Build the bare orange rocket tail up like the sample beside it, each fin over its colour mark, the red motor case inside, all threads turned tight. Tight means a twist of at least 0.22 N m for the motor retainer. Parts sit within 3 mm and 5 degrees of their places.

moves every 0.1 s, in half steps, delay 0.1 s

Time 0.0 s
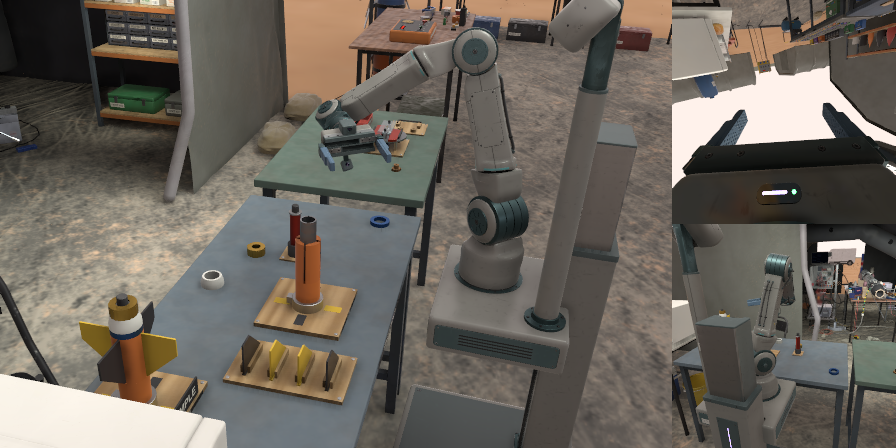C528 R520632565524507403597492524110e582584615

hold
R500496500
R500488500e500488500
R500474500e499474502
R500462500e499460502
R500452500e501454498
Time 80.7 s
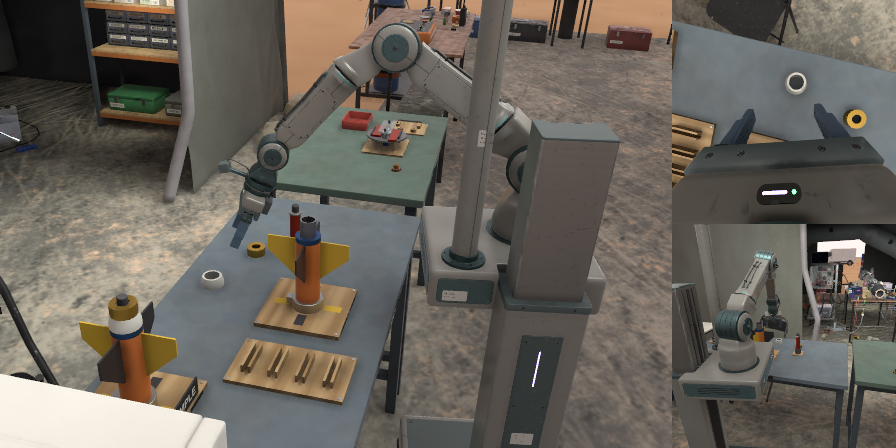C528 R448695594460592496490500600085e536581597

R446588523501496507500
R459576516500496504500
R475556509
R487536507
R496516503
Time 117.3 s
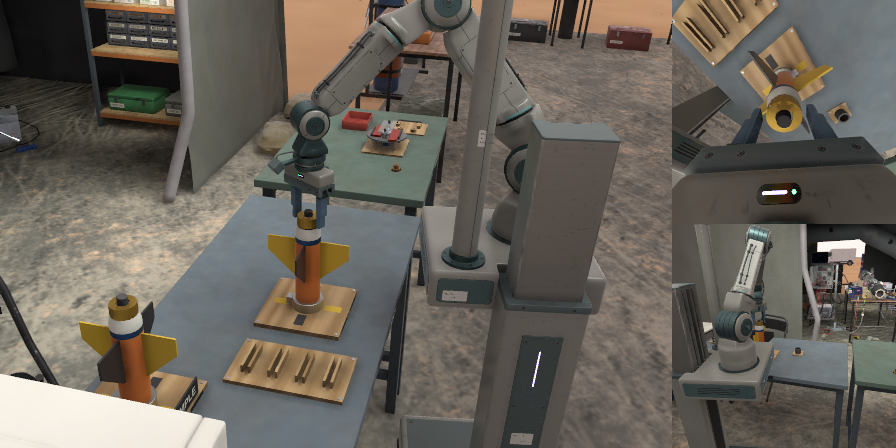C528 R494671574501600500415500552064e559557595

R500500500500382500500
R500500500500382500500
R500500500500384500500
R500500500500384500500
R500500500500382500500
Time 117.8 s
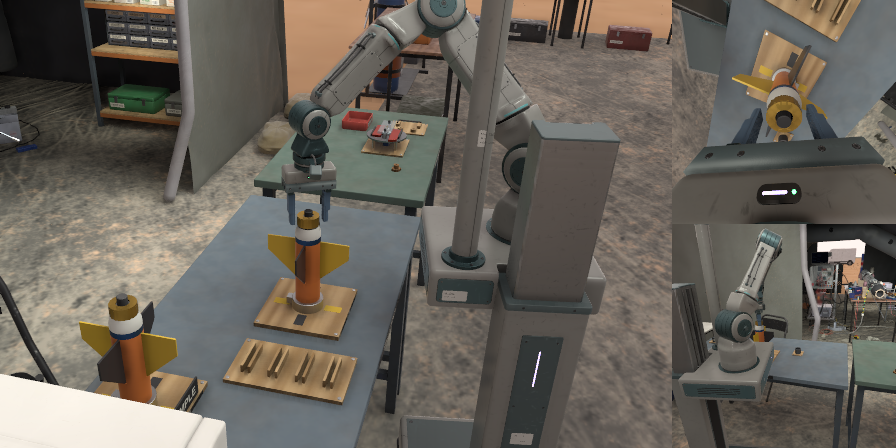C528 R494671574500600500407500462064e558561604

R500500500500382500500
R502500501500382500500
R502500501500382500500e496526537
R502500501500386500500
R501500498500404500500
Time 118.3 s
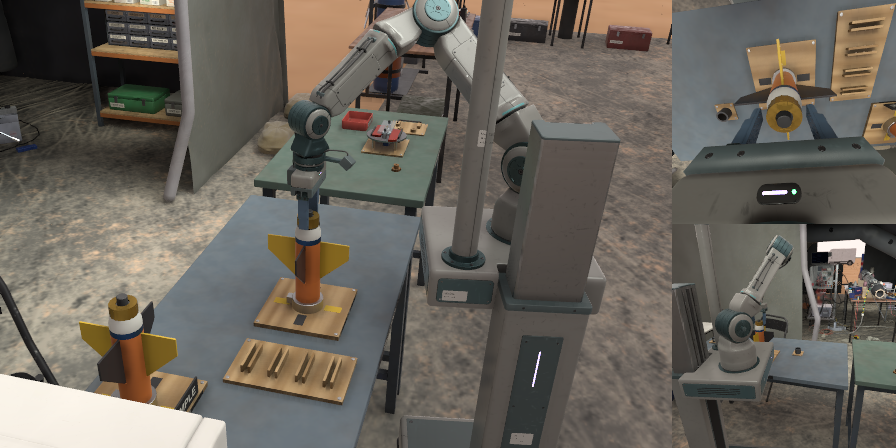C528 R494671574500600500495500400064e557569617

R500500500500426500460
R500500500500458500460
R500500500500484500460
R500500500500498500490
R500500500500500500490
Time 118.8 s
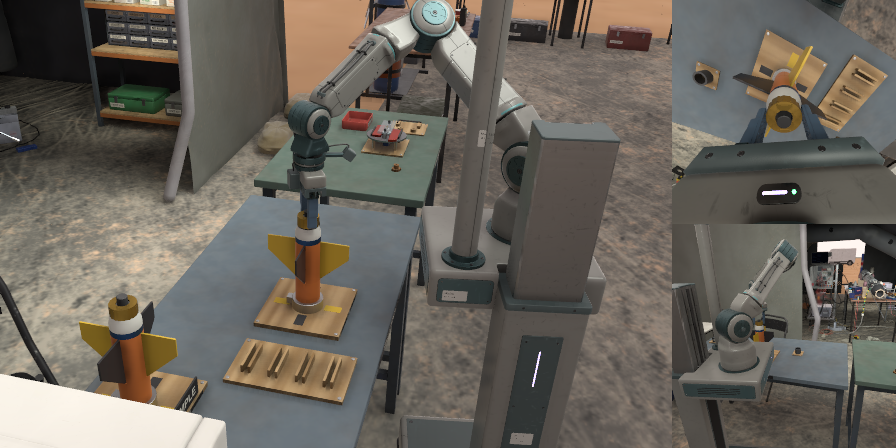C528 R493671574500600500530500405049e556572620

R500500500500502500490
hold
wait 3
R500500500500526500500
R500502500500556500500
R500502500500588500500
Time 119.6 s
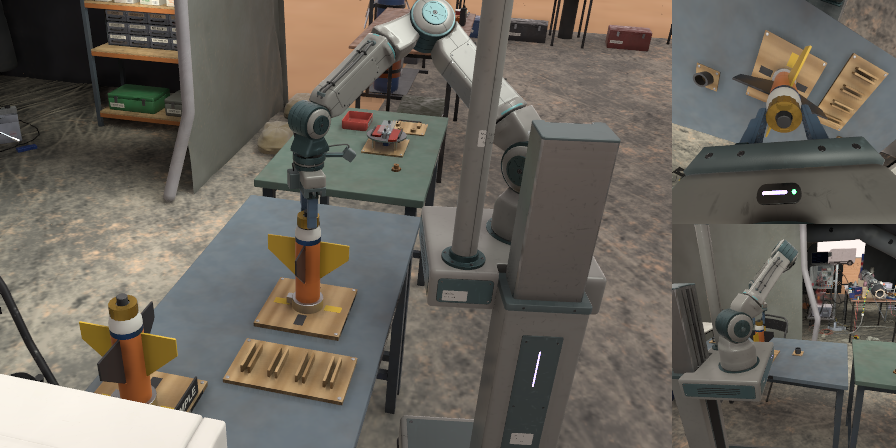C528 R493671574500600500524500403049e556571620

R500502500500608500500
R500502500500618500500
R500502500500620500500
R500502500500622500500
R500502500500622500500
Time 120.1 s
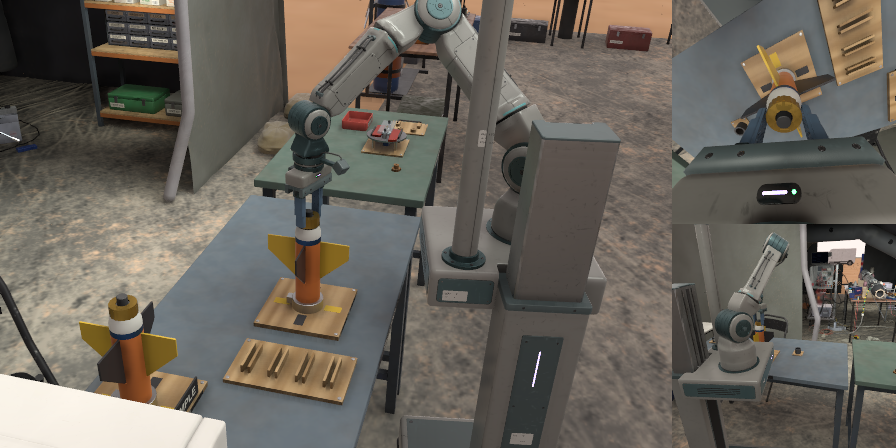C528 R494671574501600500438500422049e557564610

R500502500500622500500
R500502500500622500500
R502502501500622500500
R502502501500622500500
R502502501500622500500
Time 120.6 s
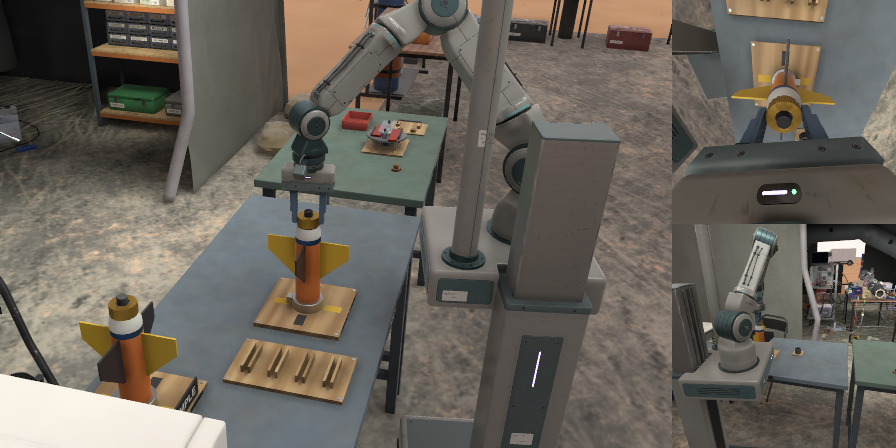C528 R493671574501600500402501518049e558558599

R502502501500622500500
R502502501500620500500
R502502501500620500500
R503502499500622500500
R503502499500622500500
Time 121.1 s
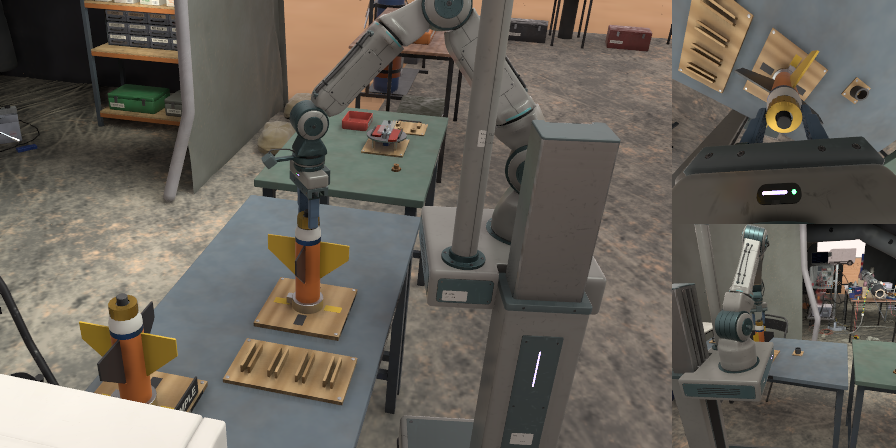C528 R493672574501600500468500595049e559555589

R503502499500622500500
R503502499500622500500
R503502499500620500500
R503502499500620500500
R503502499500622500500
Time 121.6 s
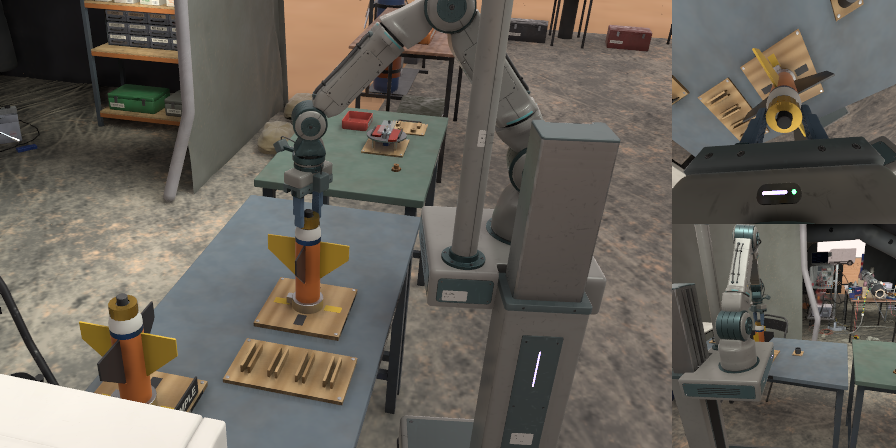C528 R493672575501600500569499573049e559554579

R501502498500622500500
R501502498500622500500
R501502498500620500500
R501502498500620500500
R501502498500622500500
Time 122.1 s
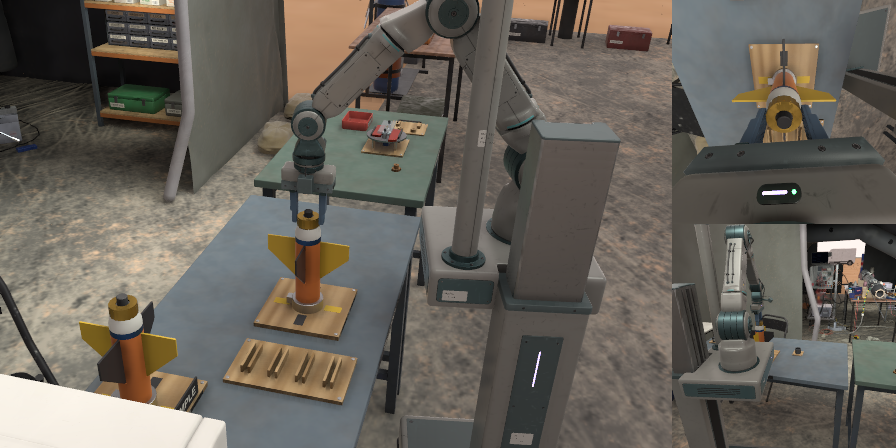C528 R494672575501600501597499475049e559554571

R501502498500622500500
R501502498500618500500
R498502499500600500500
R498502499500576500500
R498502499500542500500
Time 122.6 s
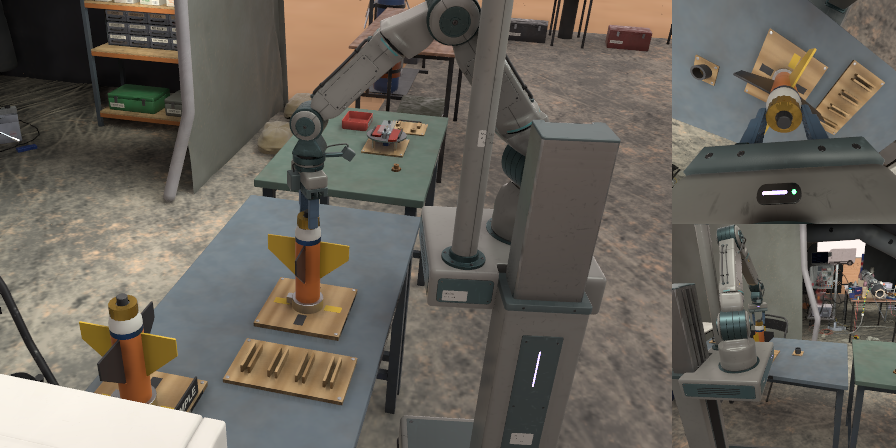C528 R494672575501600500529500404049e558555563

R498500499500516500500
hold
hold
R498500499500498500514
hold
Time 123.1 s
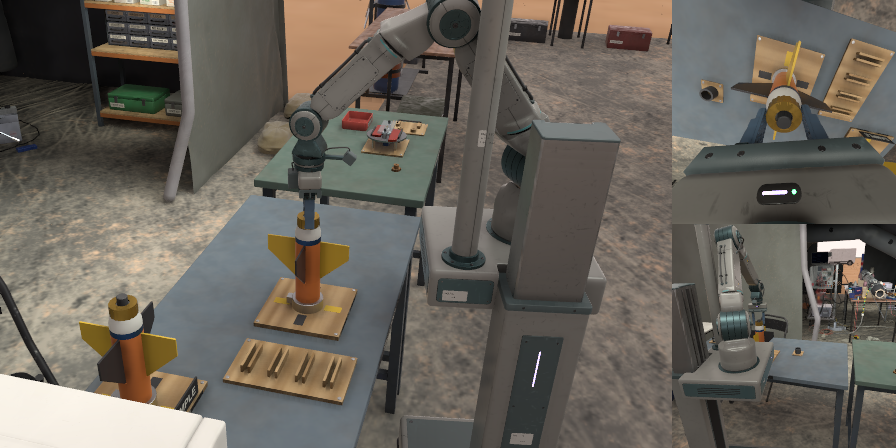C528 R494672575501600500510500400049e558555561

hold
R502500501
hold
hold
hold
R500500500500474500500
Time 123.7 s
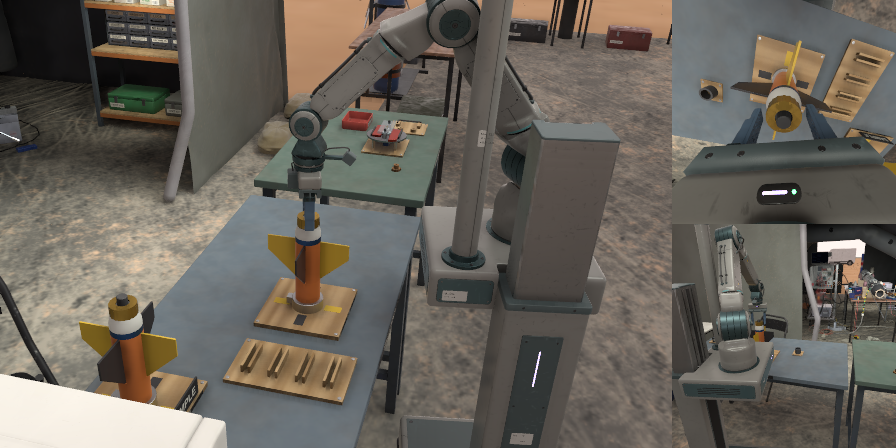C528 R494672574501600500511500401063e558555561

R500498500500446500500
R500498500500414500500
R500500500500394500500
R502500501500382500500
R502500501500380500500
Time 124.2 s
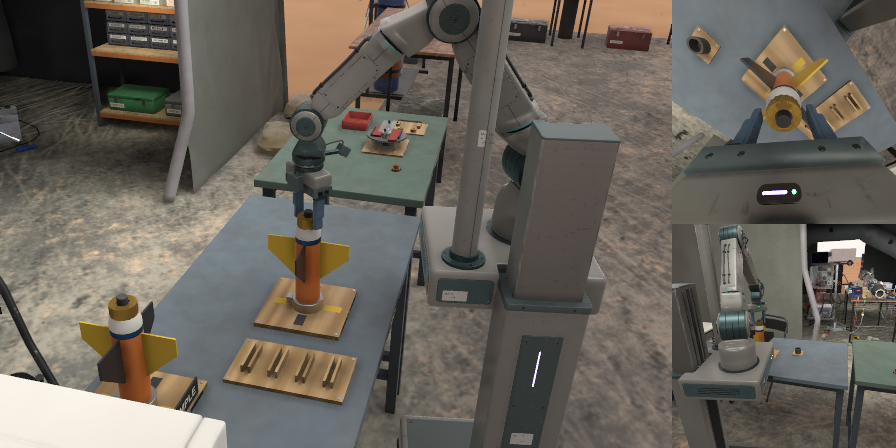C528 R494672574501600501568500427063e558554566

R500500500500380500500
R500500500500380500500
R500500500498380499500
R500498500498382499500
R500500500500382500500
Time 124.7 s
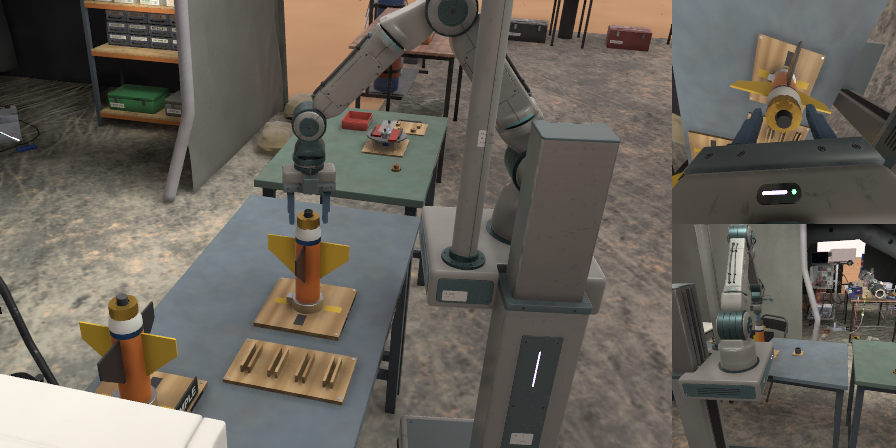C528 R494672574501600500597499524063e559554575

R501500498500380500500
R503500499500380500500
R502500501500380500500
R502500501500380500500
R500500500500380500500
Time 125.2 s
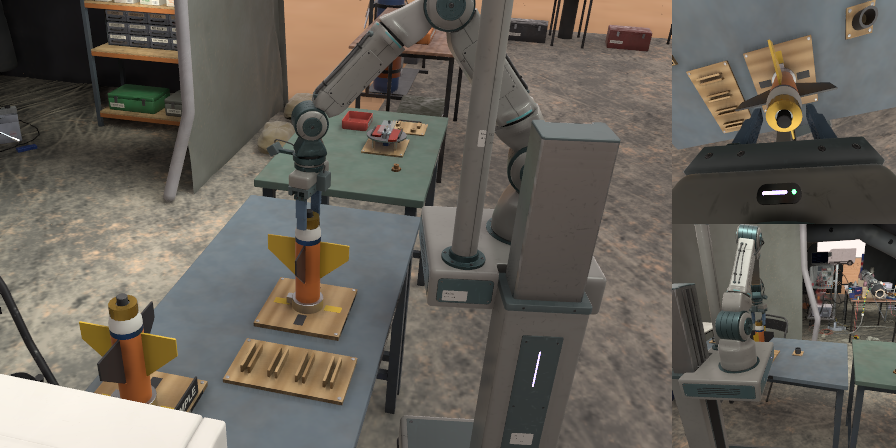C528 R494672574501600500527500596063e559554584

R500500500500382500500
R500500500500382500500
R500500500500380500500
R500500500500380500500
R500500500500380500500
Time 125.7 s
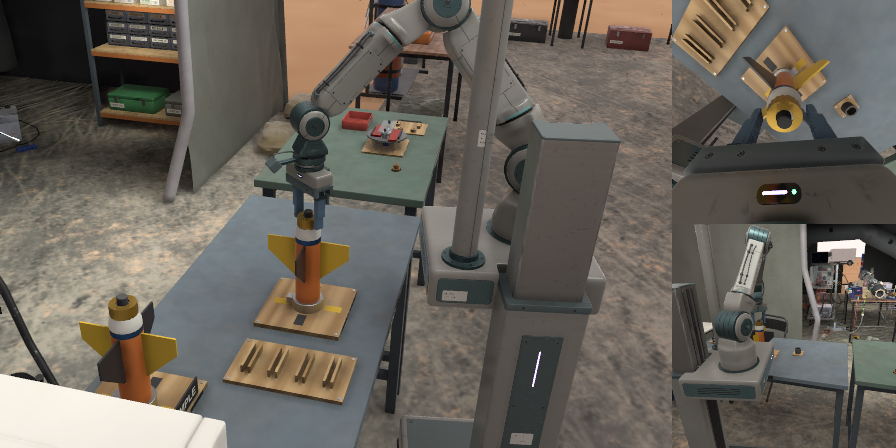C528 R494672574501600500429500571063e558557593

R500500500500380500500
R500500500500380500500
R500500500500380500500
R502500501500382500500
R502500501500382500500
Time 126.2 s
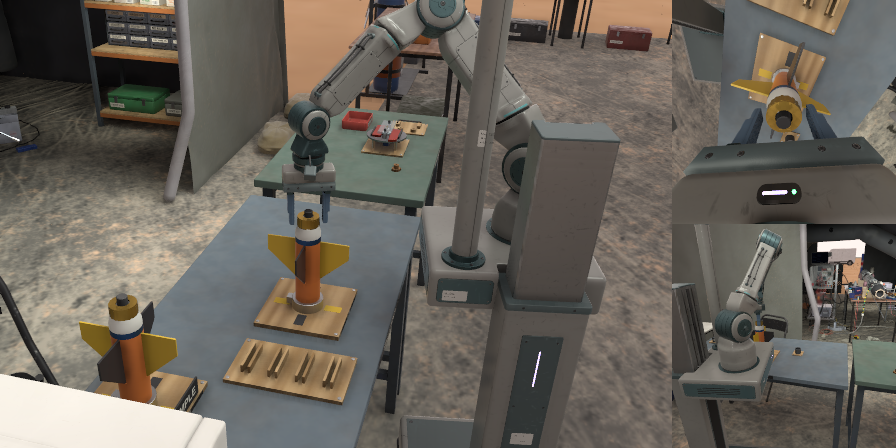C528 R493672574501600500407501463063e558562607

R502500501500380500500
R500500500500380500500
R500500500500380500500
R500500500500380500500
R501500498500380500500
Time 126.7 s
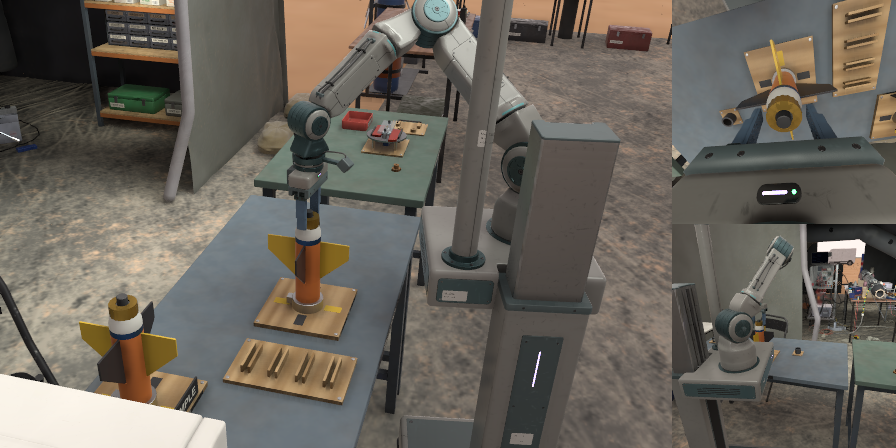C528 R493671574501600500476500403063e557568616

R501500498500384500500
R500500500500402500500
R500500500500426500460
R500500500500458500460
R501500498500484500460
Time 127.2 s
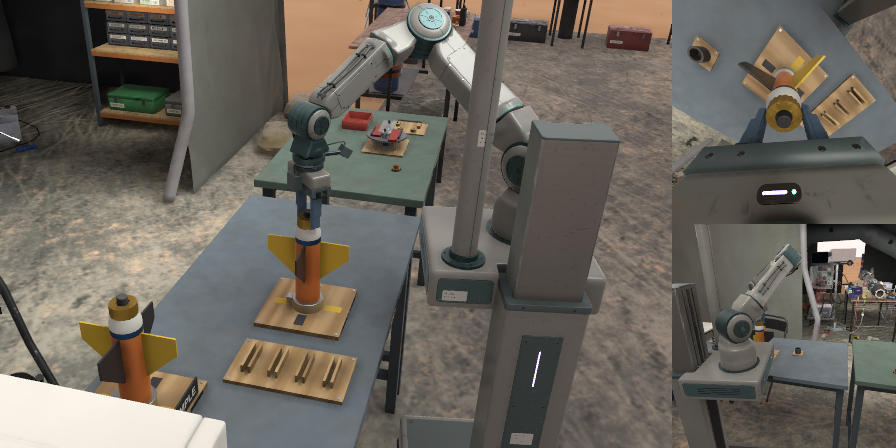C528 R493671574500600501557500418049e555576624

R501500498500498500490
R501500498500500500490
R501500498500500500490
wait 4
R500502500500526500504
R500502500500554500500
R501502498500584500500
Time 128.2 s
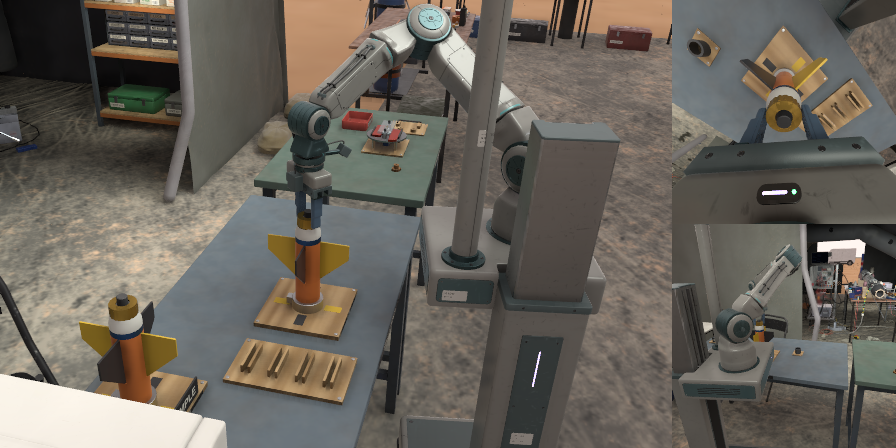C528 R493671574500600501555500416049e555576624

R501502498500604500500
R501502498499614502500
R501502498499616502500
R501502498500616500500
R501502498500618500500
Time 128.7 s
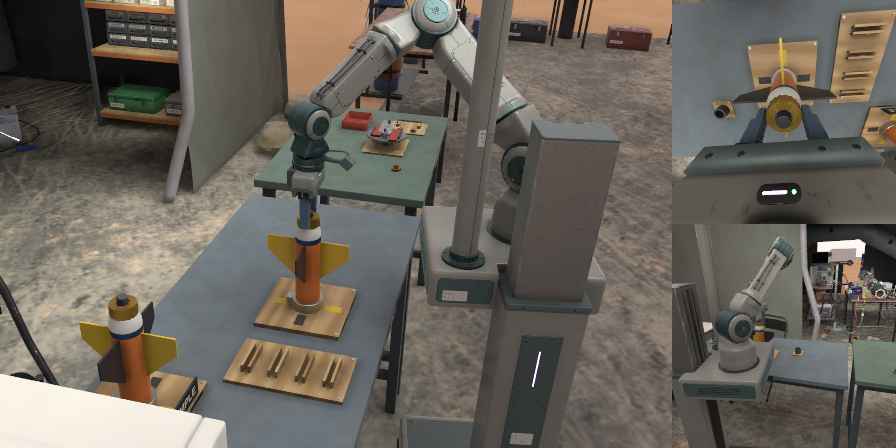C528 R493672574500600500470500404049e557568616

R501502498500618500500
R501502498500616500500
R501502498500616500500
R501502498500616500500
R501502498500616500500
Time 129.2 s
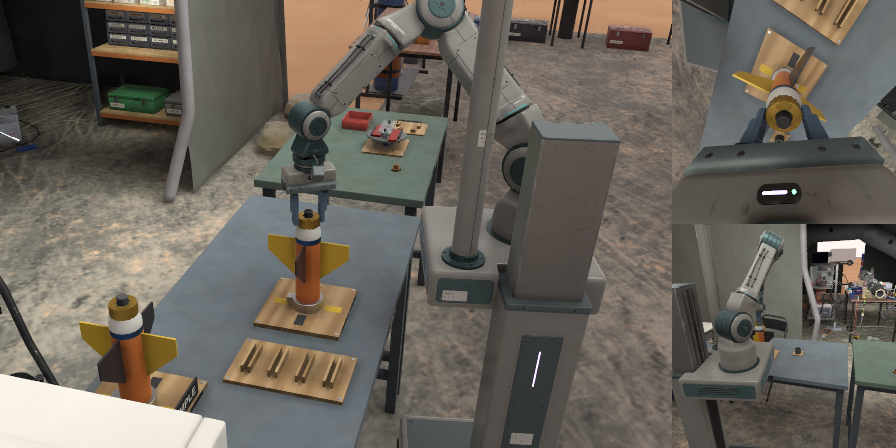C528 R493672574501600500403501476049e558561604

R501502498500618500500
R501502498500618500500
R501502498500616500500
R501502498500616500500
R501502498500616500500
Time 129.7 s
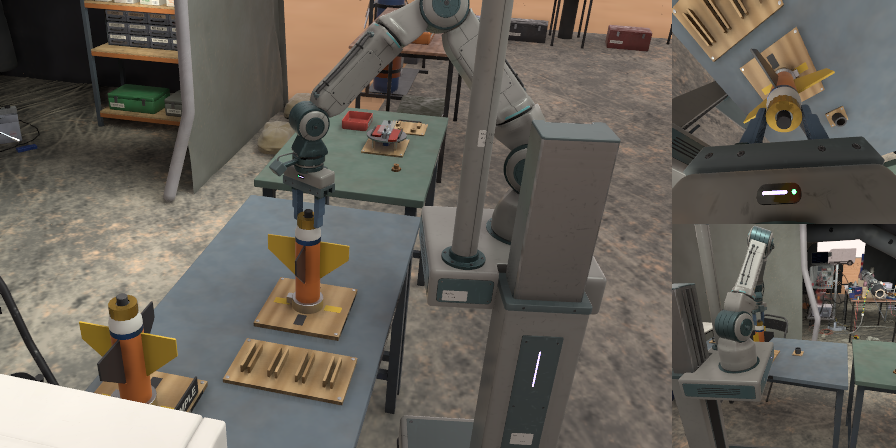C528 R493672574501600500437500578049e558556592

R501502498500616500500
R501502498500616500500
R501502498500616500500
R501502498500618500500
R501502498500618500500
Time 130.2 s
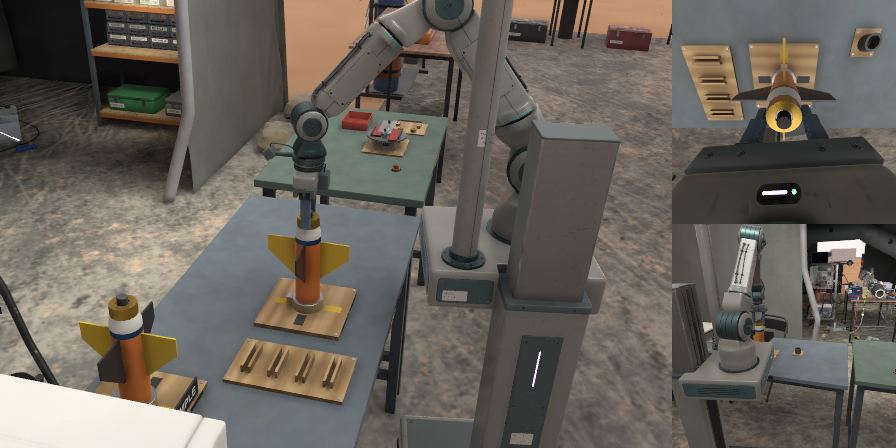C528 R494672574501600500524500597049e558555585

R501502498500616500500
R501502498500616500500
R501502498500616500500
R501502498500616500500
R501502498500616500500
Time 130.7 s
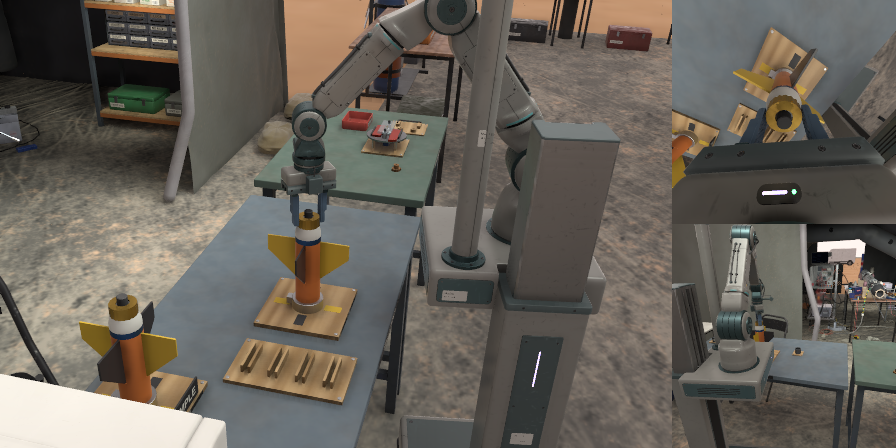C528 R494672574501600500596499529049e558554576

R501502498500616500500
R501502498500614500500
R501502498500596500500
R501502498500576500500
R501502498500564500500
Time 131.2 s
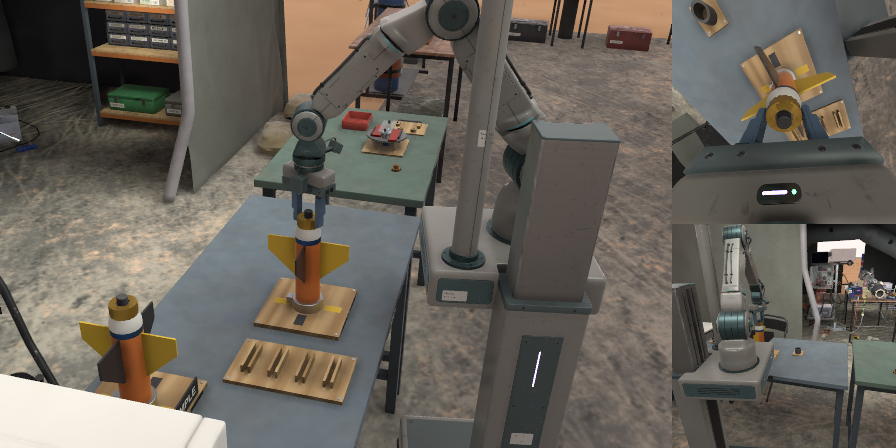C528 R494672574501600500574499432049e558554568

R501502498500560500500
R501502498500552500500
R501502498500540500500
R501502498500524500500
hold
